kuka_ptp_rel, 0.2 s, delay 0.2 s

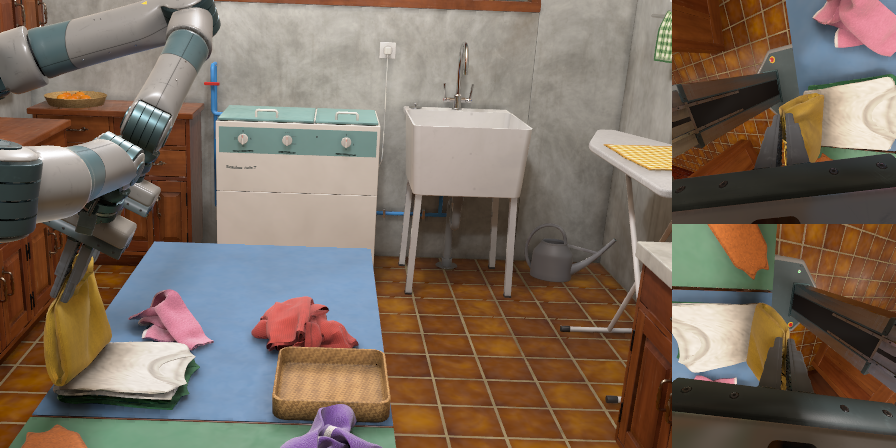R joints 87 40 -98 129 -72 74 -2, 347 -110 986, -43 18 -89, -90 1 44, 7. L joints 110 14 -121 121 -55 58 173, 345 27 1002, -44 1 -90, 90 -1 -44, 7. Torso joints 769. Base. Camera 799 -1265 1476, -1 95 -30, 100 2 3

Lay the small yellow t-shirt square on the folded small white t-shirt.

R: PTP_REL {A1 -1.13, A2 -0.81, A3 -0.45, A4 -1.09, A5 0.56, A6 0.00, A7 -0.24}
R: GRIP(5.1)
L: PTP_REL {A1 -1.29, A2 0.29, A3 -0.45, A4 0.63, A5 0.48, A6 -0.51, A7 0.04}
L: GRIP(4.9)
